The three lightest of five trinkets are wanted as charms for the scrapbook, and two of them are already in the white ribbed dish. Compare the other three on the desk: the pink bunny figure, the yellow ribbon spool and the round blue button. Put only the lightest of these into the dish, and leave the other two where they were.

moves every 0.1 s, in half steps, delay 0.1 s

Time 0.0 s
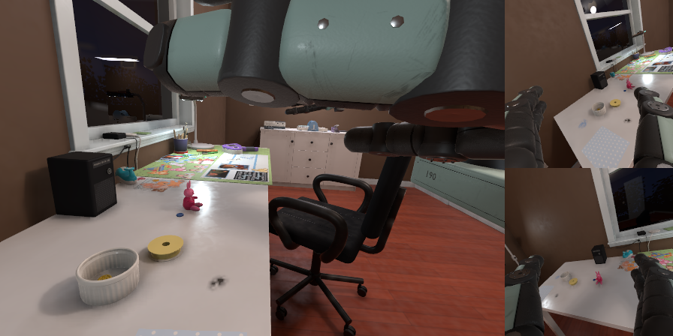C515 R541490448406507468472536589152t500408677i515590678m485590678e629401453 L513500284423507563563528573152t500592677i515409678m485409678e589412219

hold
R494502497503498500500t500504500i500497500m500497500
R487506494504496498500t500507500i500493500m500493500
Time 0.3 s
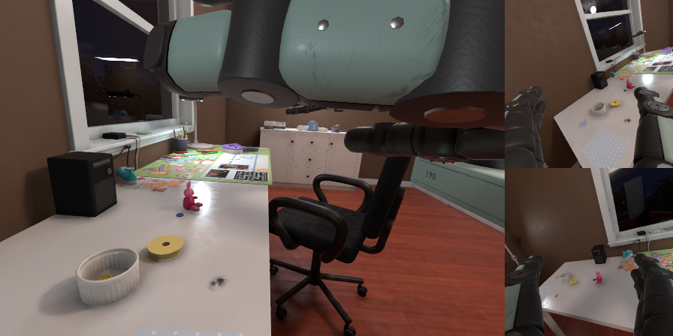C515 R541490448406507467472536589152t500409677i515589678m485589678e629401453 L513500284423507563563528573152t500592677i515409678m485409678e589412219

R474514487508494497500t500510500i500490500m500490500
R458524478514490496500t500510500i500490500m500490500
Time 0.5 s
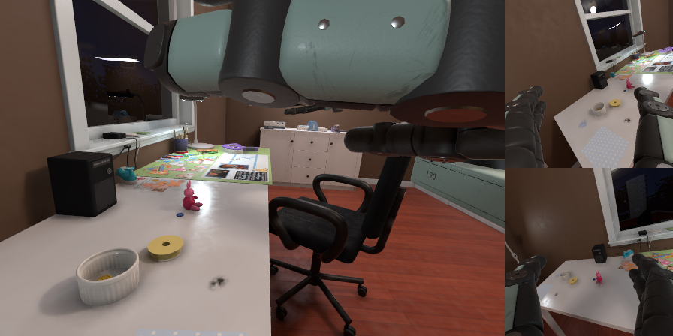C515 R538492447407509465470534589145t500416677i515583679m485583679e627402454 L513500284423507563563528573152t500592677i515409678m485409678e589412219

R440534468520486496500t500509500i500490500m500490500
R426540460525482496500t500507499i500490499m500490499
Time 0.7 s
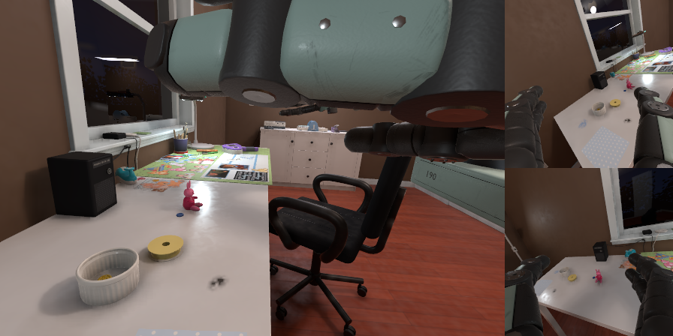C515 R532495444409513461466528590132t500422677i515576679m485576679e624404455 L513500284423507563563528573152t500592677i515409678m485409678e589412219

R417544455528480493500t500506499i500490499m500490499
R415546451529480491500t500506500i500490500m500490500
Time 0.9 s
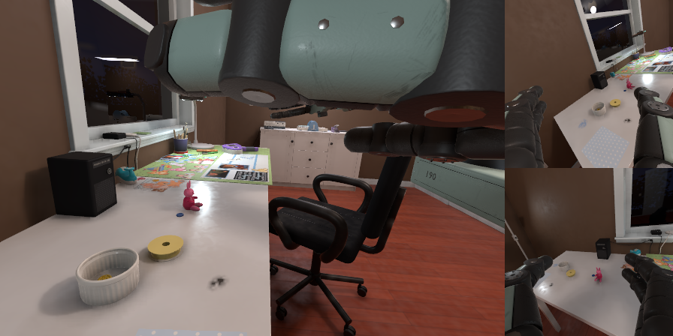C515 R523500439412518456459519589121t500426677i515569678m485569678e618406456 L513500284423507563563528573152t500592677i515409678m485409678e589412219

R415548448531480493500t500507500i500490500m500490500
R416548446529482494500t500508500i500489500m500489500
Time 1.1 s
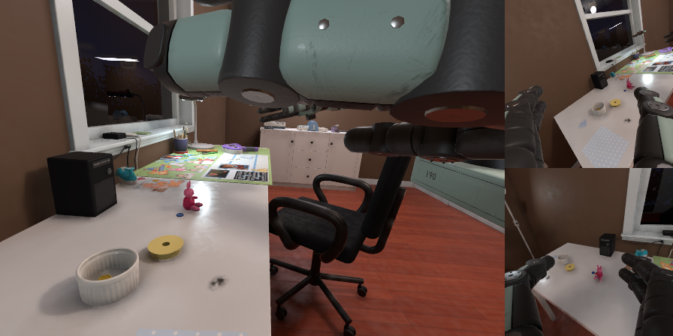C515 R514506433416525451452511587111t500430677i515564678m485564678e611409457 L513500284423507563562528573152t500592677i515409678m485409678e589412219

R416546444528482493500t500508500i500488500m500488500
R418546442529482491500t500508500i500488500m500488500
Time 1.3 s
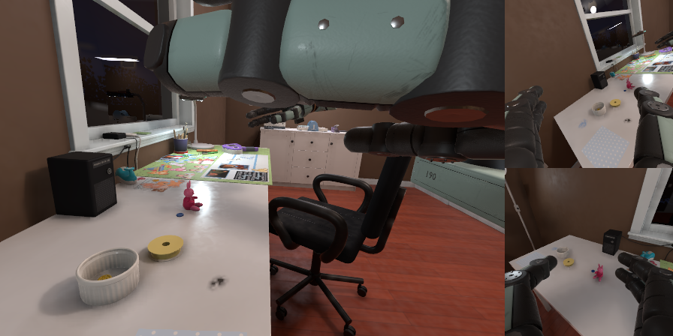C515 R505511427421532448446503584099t500435677i515557678m485557678e604412456 L513500284423507563562528573152t500592677i515409678m485409678e589412219

R417546439528482493500t500508500i500488500m500488500
R420546436528482493500t500509500i500489500m500489500
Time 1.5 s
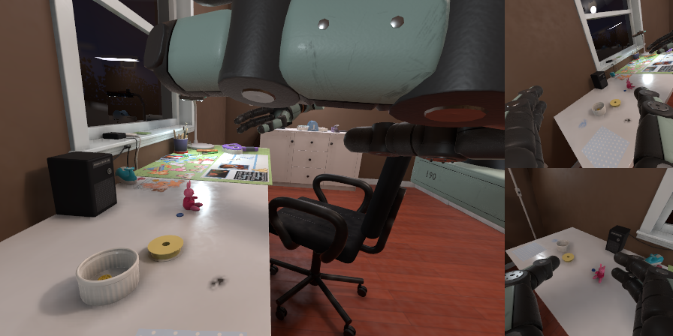C515 R496516421425539446440496580087t500440677i515550678m485550678e597415455 L513500284423507563562528573152t500592677i515409678m485409678e589412219

R421546435528482493500t500509500i500489500m500489500
R423544433527484494500t500509500i500488500m500488500
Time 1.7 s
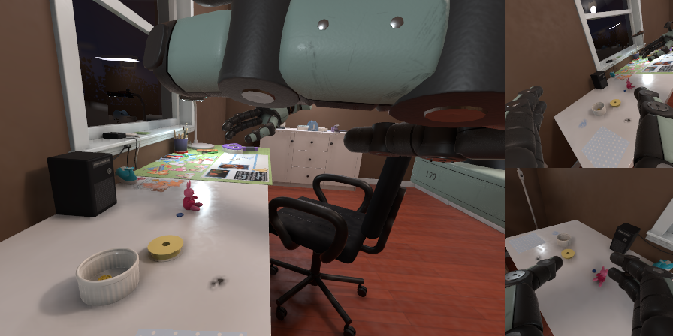C515 R488522414430546445434490575075t500445677i515543678m485543678e589418452 L513500284423507563562528573152t500592677i515409678m485409678e589412219

R424544435525484493500t500509500i500488500m500488500
R427544434525484493500t500510500i500488500m500488500
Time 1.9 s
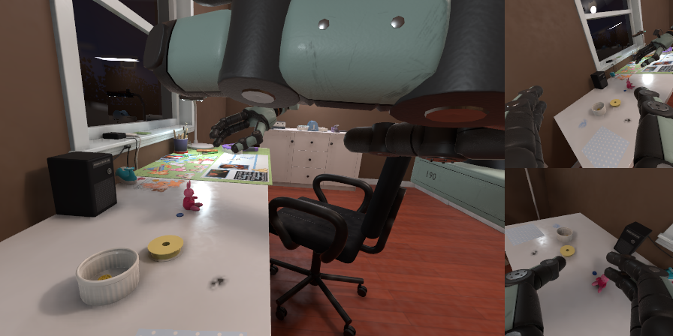C515 R480527406435552445429485569063t500451677i515536678m485536678e581421447 L513500284423507563562528573152t500592677i515409678m485409678e589412219

R433544443525484493500t500511500i500488500m500488500
R444542455526486492500t500511500i500495500m500495500
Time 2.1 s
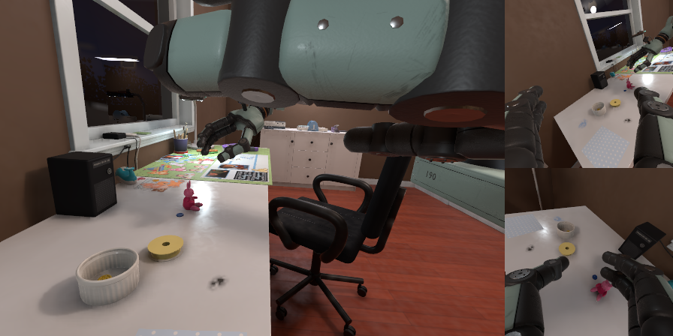C515 R472532400440559446425481563049t500457677i515529678m485529678e573424442 L513500284423507563562528573152t500592677i515409678m485409678e589412219

R453540471526486489500t500511500i500495500m500495500
R462538485527484484500t500512500
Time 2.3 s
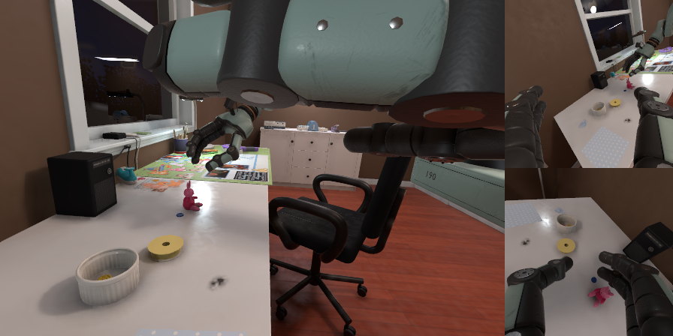C515 R467536397446566448420479557040t500464677i515526678m485526678e566426434 L513500284423507563562528573152t500592677i515409678m485409678e589412219

R470538495529484483500t500504500i500499500m500499500
R476536503530484481500t500506498i500494498m500494498
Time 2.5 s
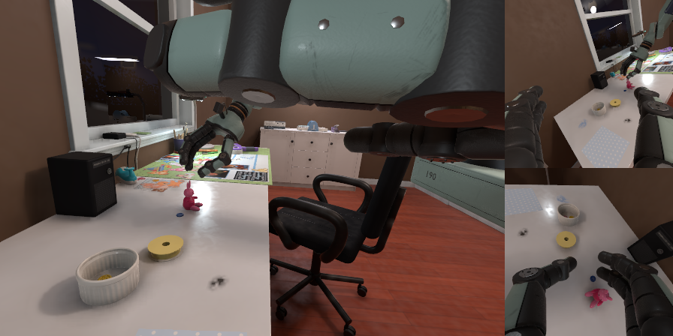C515 R464541396453574452416479549032t500470677i515525678m485525678e561427425 L513500284423507563562528573152t500592677i515409678m485409678e589412219

R481536507532484480500t500502500i500499500m500499500
R481536507532484480500
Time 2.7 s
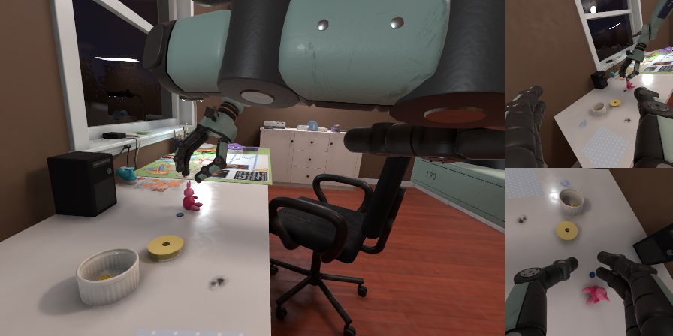C515 R462545397462582458411480541028t500472676i515522677m485522677e556430415 L513500284423507563562528573152t500592677i515409678m485409678e589412219

R479538505530484481500t500506499i500496499m500496499
R478538507530484481500t500501500i500501500m500501500
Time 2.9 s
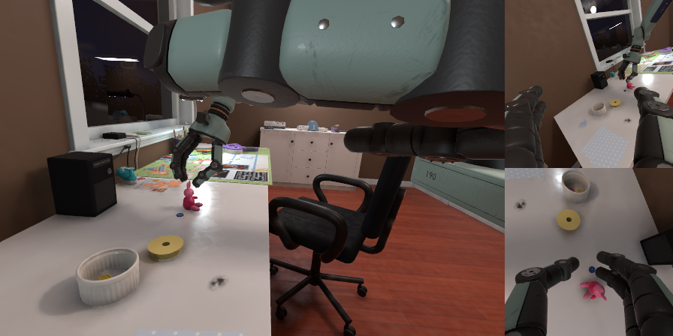C515 R460549398470589465408482534027t500473676i515522678m485522678e551435407 L513500284423507563562528573152t500592677i515409678m485409678e589412219

R479538505532484480500t500501500i500501500m500501500
R479538505532484480500t500500501i500503501m500503501
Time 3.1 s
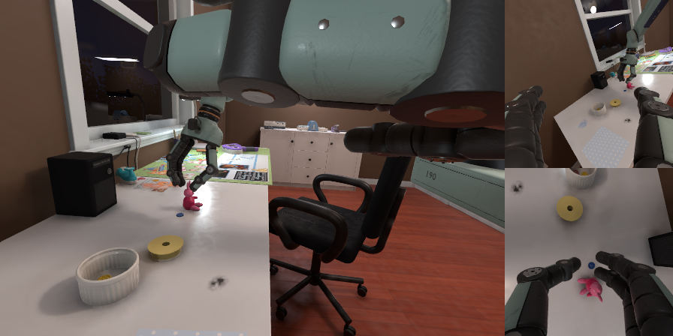C515 R458553399479594474404486526025t500474676i515522677m485522677e547442400 L513500284423507563562528573152t500592677i515409678m485409678e589412219

R480538504527484482500
R481538507526486483500
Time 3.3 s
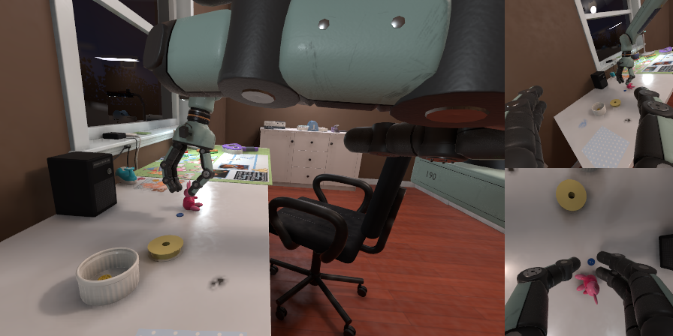C515 R456557399487598483402491519026t500474677i515523678m485523678e543451395 L513500284423507563562528573152t500592677i515409678m485409678e589412219

R483534507525488485500
R486528504521488486500
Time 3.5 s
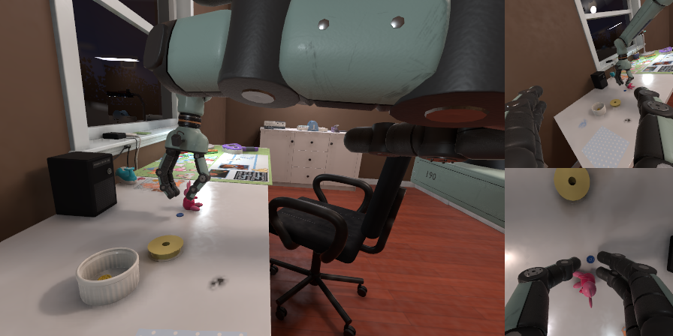C515 R454561401494599491401495514026t500475677i515523678m485523678e541461392 L513500284423507563562528573152t500592677i515409678m485409678e589412219

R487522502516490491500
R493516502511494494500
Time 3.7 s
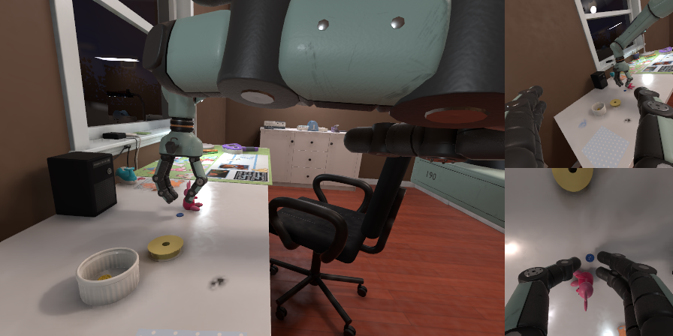C515 R453563401498600497400499509026t500475677i515523678m485523678e539471391 L513500284423507563563528573152t500592677i515409678m485409678e589412219

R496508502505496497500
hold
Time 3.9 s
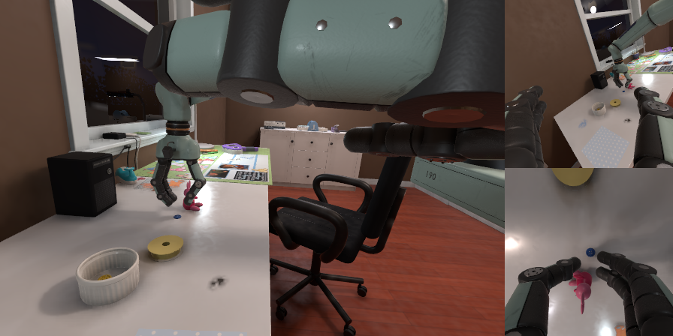C515 R453564401500600500400500508026t500475677i515523678m485523678e539475392 L513500284423507563563528573152t500592677i515409678m485409678e589412219

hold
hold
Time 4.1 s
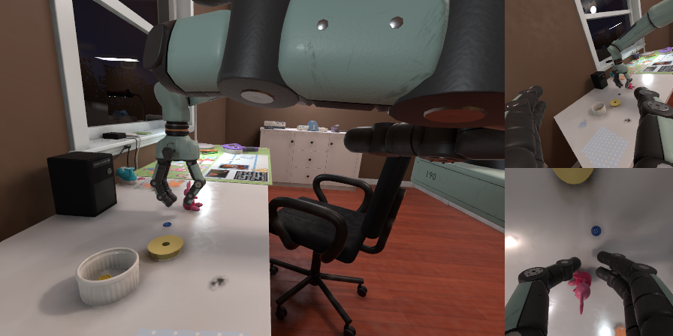C515 R453564401500600500400500508026t500475677i515523678m485523678e539476392 L513500284423507563563528573152t500592677i515409678m485409678e589412219

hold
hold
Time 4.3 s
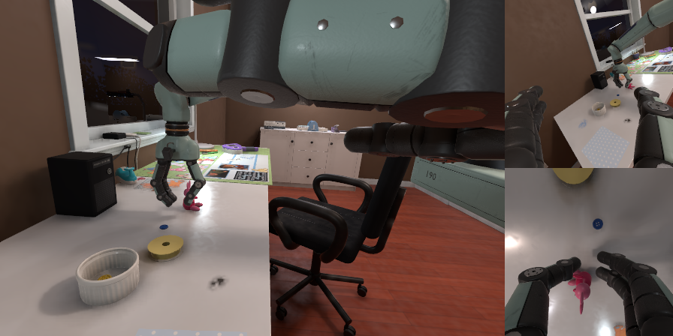C515 R453564401500600500400500508026t500475677i515523678m485523678e539476392 L513500284423507563563528573152t500592677i515409678m485409678e589412219

R498500490
R496502480
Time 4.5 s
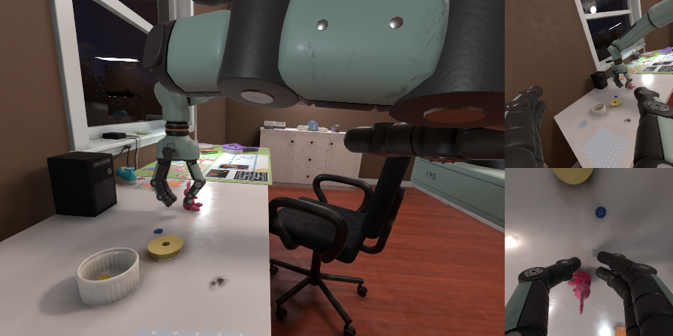C515 R453564401500600500400500508026t500475677i515523678m485523678e539476392 L513500284423507563563528573152t500592677i515409678m485409678e589412219

R494504462500500503500
R490506448502500504500
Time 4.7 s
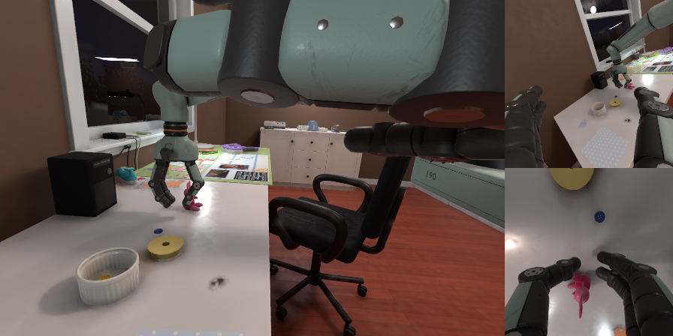C515 R452565397499600500400499508026t500475677i515523678m485523678e539476390 L513500284423507563563528573152t500592677i515409678m485409678e589412219

R488506441500500506500
R489508444
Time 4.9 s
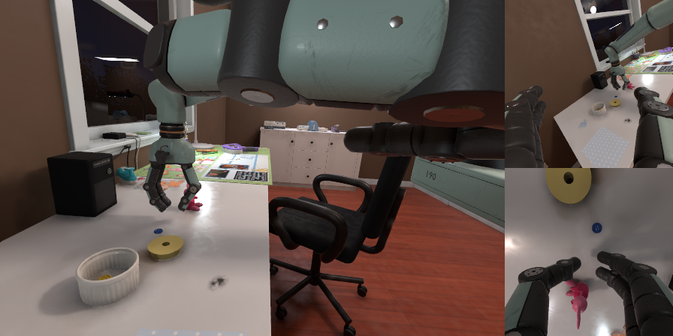C515 R451566391497600500400497508026t500475677i515523678m485523678e539477386 L513500284423507563563528573152t500592677i515409678m485409678e589412219

R489504458500500503500
R494504476500500503500
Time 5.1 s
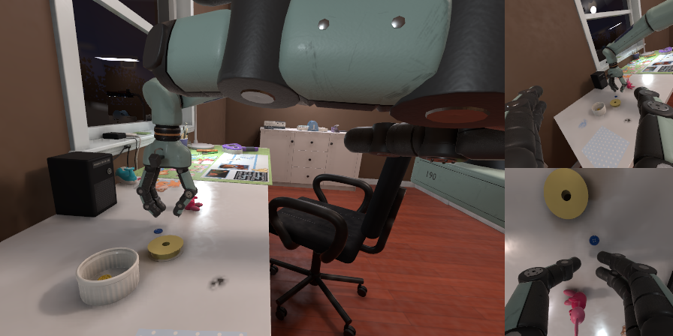C515 R450566386497600500400497508026t500475677i515523678m485523678e539480384 L513500284423507563563528573152t500592677i515409678m485409678e589412219

R497500489
hold
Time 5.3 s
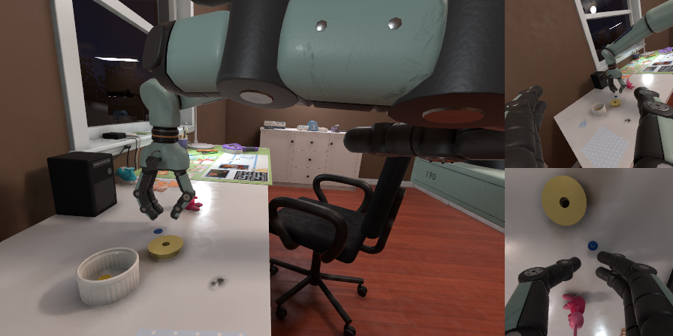C515 R449566384496600500400496508026t500475677i515523678m485523678e539479384 L513500284423507563563528573152t500592677i515409678m485409678e589412219

hold
hold
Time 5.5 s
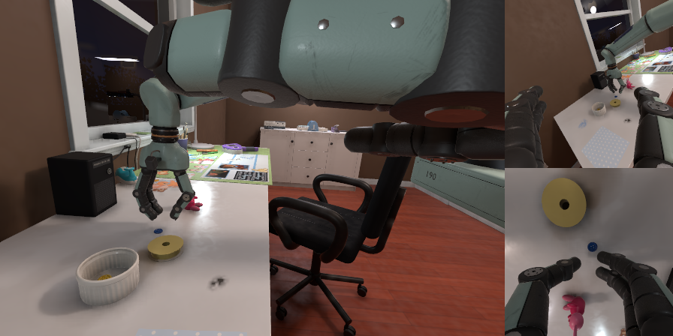C515 R449566384496600500400496508026t500475677i515523678m485523678e539479384 L513500284423507563563528573152t500592677i515409678m485409678e589412219

R500504494
R499508486
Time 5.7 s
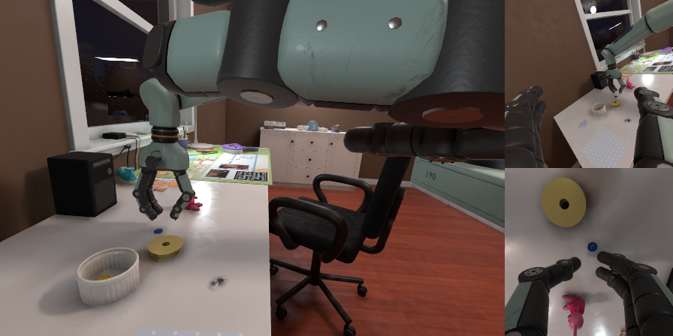C515 R449566384496600500400496508026t500475677i515523678m485523678e539480384 L513500284423507563563528573152t500592677i515409678m485409678e589412219

R500516479499500501500
R500520473
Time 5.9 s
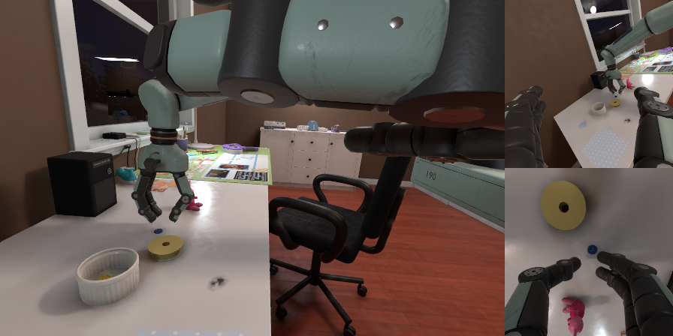C515 R449568382495600500400495508026t500475677i515523678m485523678e539481383 L513500284423507563563528573152t500592677i515409678m485409678e589412219

R499520477500500503500
R499522486
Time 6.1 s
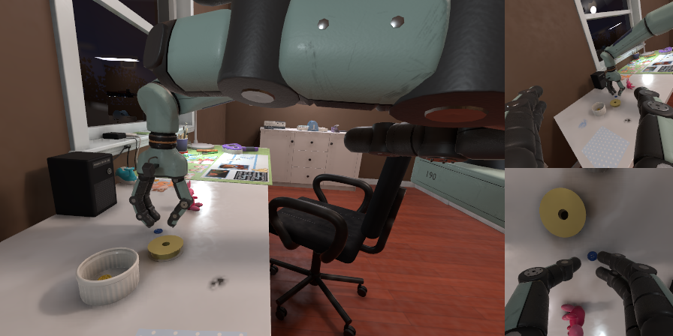C515 R449570379495600500400495508026t500475677i515523678m485523678e540482381 L513500284423507563563528573152t500592677i515409678m485409678e589412219

R500518494
R500516500
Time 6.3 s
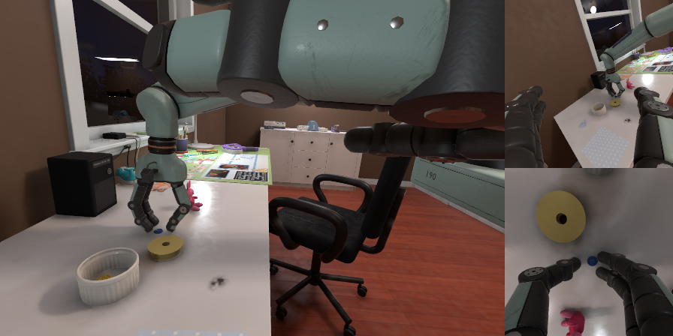C515 R449572378494600500400494508026t500475677i515523678m485523678e540483381 L513500284423507563563528573152t500592677i515409678m485409678e589412219

R499512501
hold
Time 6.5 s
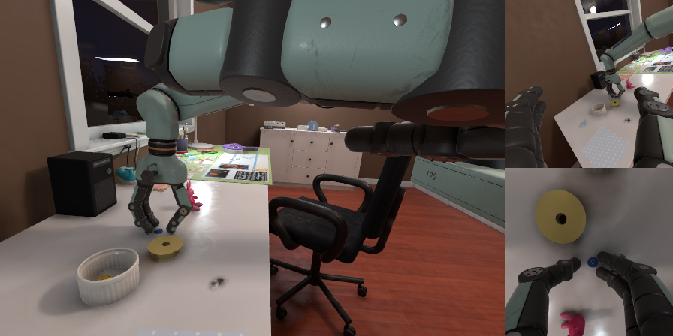C515 R449572378494600500400494508026t500475676i515523678m485523678e540485381 L513500284423507563563528573152t500592677i515409678m485409678e589412219

R499514501
Rt500499501
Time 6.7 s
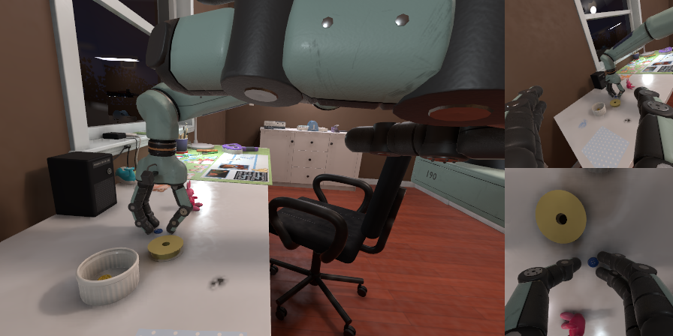C515 R449572378494600500400495508025t500475676i515523678m485523678e540485381 L513500284423507563563528573152t500592677i515409678m485409678e589412219

hold
R499512501t500498501
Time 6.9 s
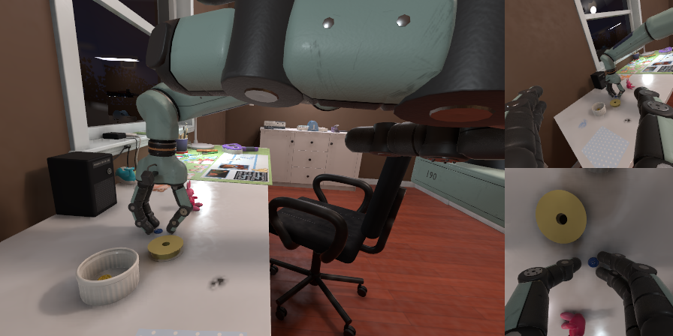C515 R449572378495600500400495508025t500475676i515523678m485523678e540486382 L513500284423507563563528573152t500592677i515409678m485409678e589412219

hold
hold
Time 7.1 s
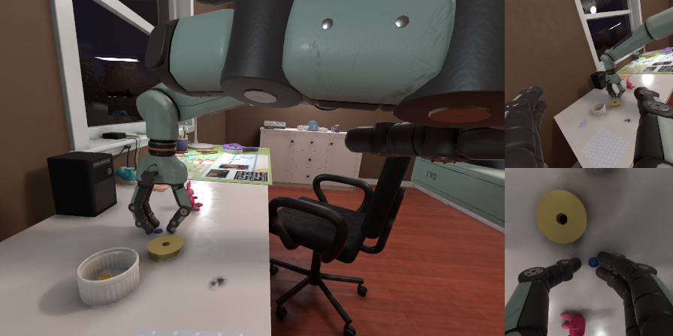C515 R449572378495600500400495508025t500476676i515523678m485523678e540485381 L513500284423507563563528573152t500592677i515409678m485409678e589412219

R499510501t500499501i500498500m500498500
R497506500t500503501i500495500m500495500
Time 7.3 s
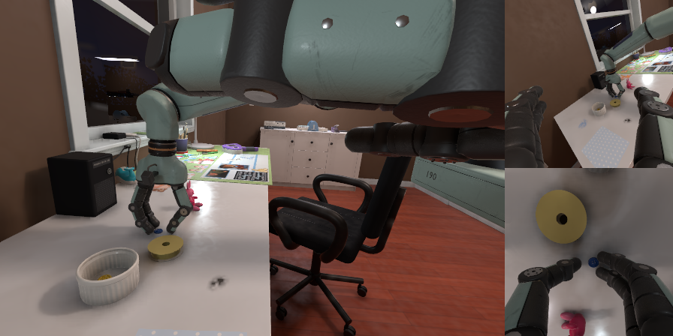C515 R449572378495600500400495508025t500476676i515523678m485523678e540485381 L513500284423507563563528573152t500592677i515409678m485409678e589412219

hold
Rt500504500i500495500m500495500
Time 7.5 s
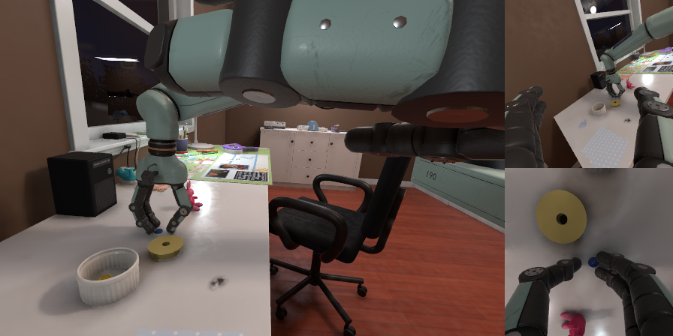C515 R449572378495600500400495508021t500476677i515520678m485520678e540485381 L513500284423507563563528573152t500592677i515409678m485409678e589412219

R499504501t500505500i500495500m500495500
R499500501t500505500i500495500m500495500
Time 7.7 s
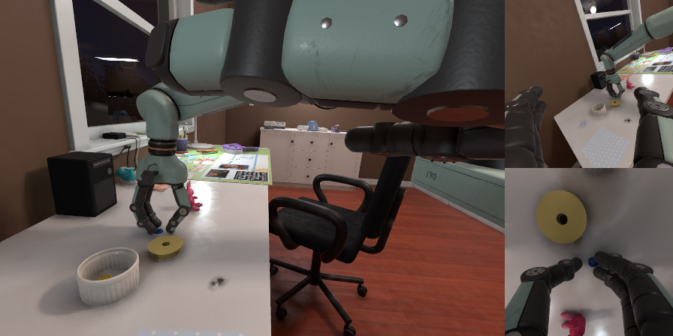C515 R449572378495600500400495508016t500479677i515517678m485517678e540484381 L513500284423507563563528573152t500592677i515409678m485409678e589412219

R497492500t500505500i500495500m500495500
R497484500499502501500t500505500i500495500m500495500
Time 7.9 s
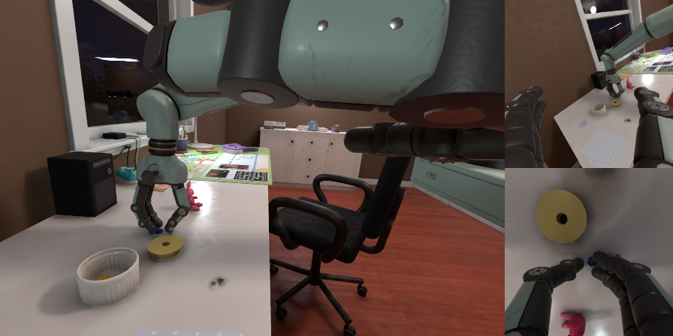C515 R449572378494600500400494508010t500482677i515514678m485514678e540483381 L513500284423507563563528573152t500592677i515409678m485409678e589412219

R500478497493504502500t500505500i500495500m500495500
R501474493486506504500t500505500i500495500m500495500
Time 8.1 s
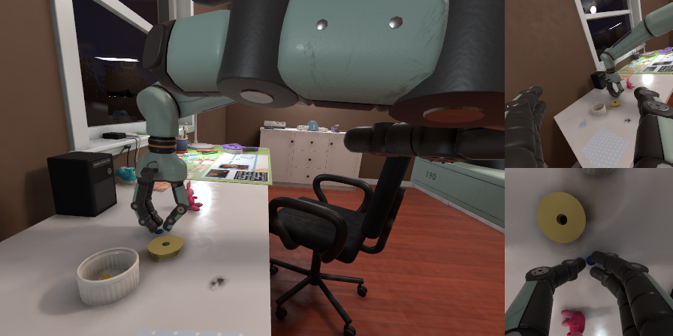C515 R449570378494600498401494509004t500485677i515511678m485511678e540479381 L513500284423507563563528573152t500592677i515409678m485409678e589412219

R502474489478510504500t500505500i500495500m500495500
R502472486472516504500t500505500
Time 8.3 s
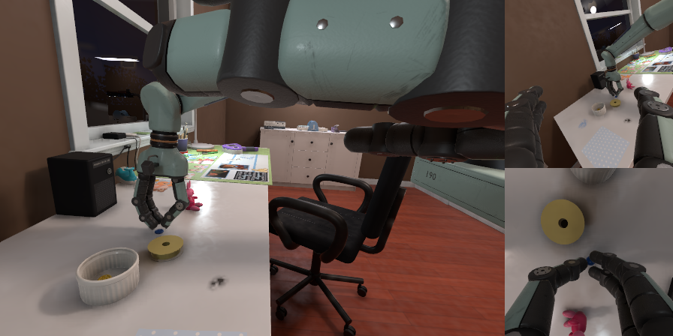C515 R449567376492599491401493513000t500488677i515509678m485509678e540472382 L513500284423507563563528573152t500592677i515409678m485409678e589412219

R503474484469518504500t500503499i500498499m500498499
R505472483468516506500t500506497i500495498m500495498
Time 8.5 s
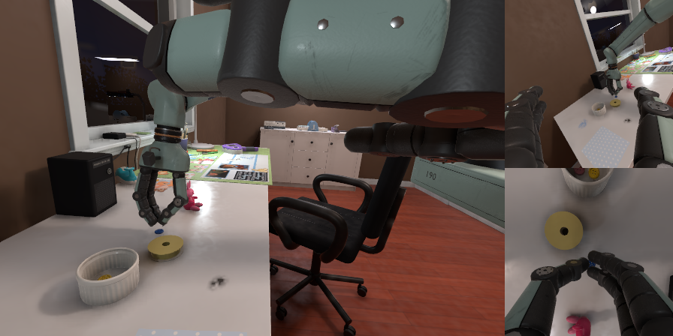C515 R449564375489597480402493521000t500490677i515507678m485507678e540466384 L513500284423507563563528573152t500592677i515409678m485409678e589412219

R505472483468516506500t500508496i500493497m500493497e509446532
R503472484468518506500t500508496i500493497m500493497e507454534
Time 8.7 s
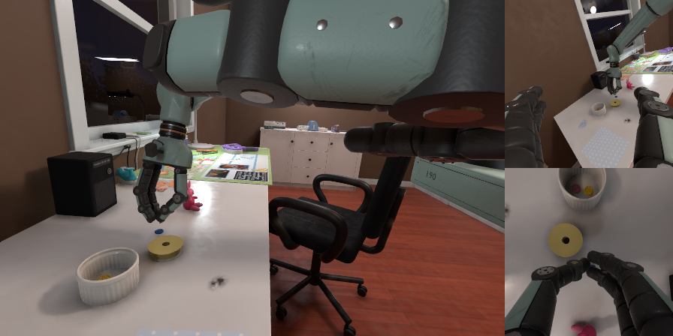C515 R450561372485594470404494527000t500492675i515505677m485505677e541460388 L513500284423507563563528573152t500592677i515409678m485409678e589412219

R503476484468518506500t500502499i500498499m500498499
R503474484468516506500t500501500i500499500m500499500
